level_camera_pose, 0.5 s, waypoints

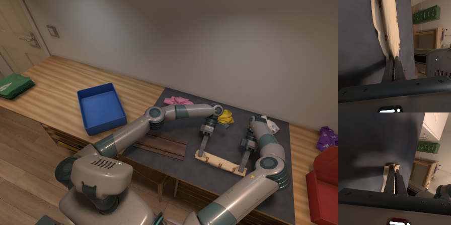R 410 897 418, -28 69 -66, -27 -72 -64, 4. L 206 897 508, -29 70 -66, -27 -72 -64, 5. Base. Camera 1820, 3 74 67, 100 -3 0
R602724355472569434473428436004 L551724377471570434473428436005 B500500500

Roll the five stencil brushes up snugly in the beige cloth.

R603724355472569433473427437000 L552724378471569433474427437000
